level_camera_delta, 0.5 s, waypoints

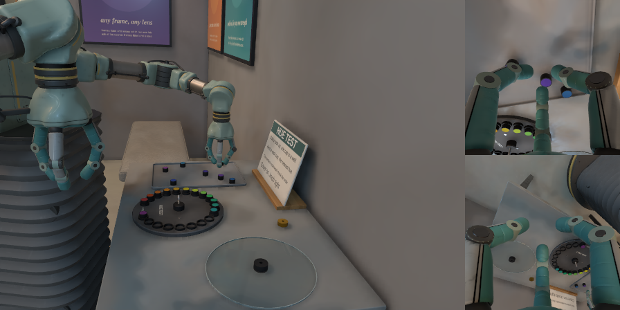R -266 237 544, 0 100 0, -21 0 98, 39, tips 0 -28 147, 24 14 147, -24 14 147. L -25 433 1165, 0 100 0, 88 0 48, 27, tips 0 21 146, 19 -11 146, -19 -11 147. Base. Camera 491, 1 33 94, 100 -5 0

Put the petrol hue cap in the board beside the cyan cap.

R500500500500500500501i500500500m500500500 L502509602500500500499t500499500i500500500m500500500 B500500499
